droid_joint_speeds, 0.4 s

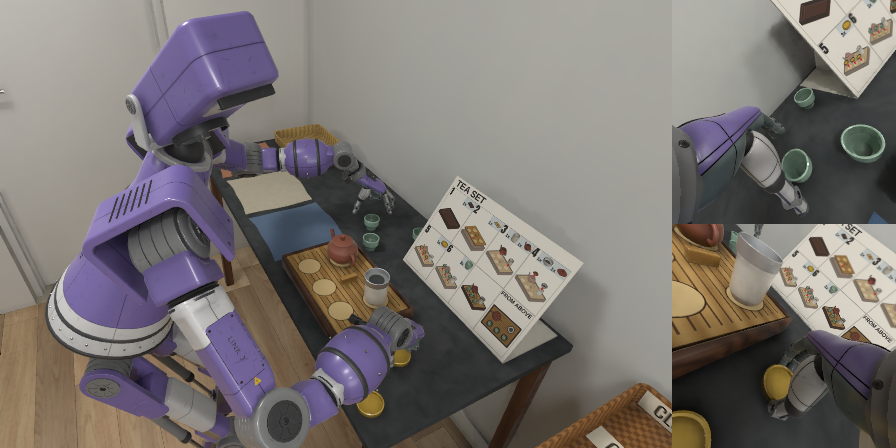R joints 50 41 -43 98 48 -53 -3, 503 -146 775, 0 0 -100, 77 63 0, 54, tips 15 12 124, 24 81 125, 6 81 125, -10 42 56. L joints 54 47 -24 79 51 -57 2, 584 375 832, 0 0 -100, -99 10 0, 96, tips 15 12 123, 24 -105 125, 6 -106 125, -10 -40 66. Torso joints 441. Base. Camera 185 -762 1636, 19 79 -59, 98 -21 3

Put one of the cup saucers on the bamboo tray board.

[0.09, 0.06, 0.03, 0.15, 0.09, -0.19, 0.04, 0.59, 0.000, 0.000, 0.000, 0.000, 0.000, 0.000, 0.000, 0.000, 0.000, 0.000, 0.000, 0.000, 0.00, 0.00, 0.00, 0.00, 0.00, 0.00, 0.00, 0.00, 0.000, 0.000, 0.000, 0.000, 0.000, 0.000, 0.000, 0.000, 0.000, 0.000, 0.000, 0.000, 0.000, 0.000, 0.000, 0.000]
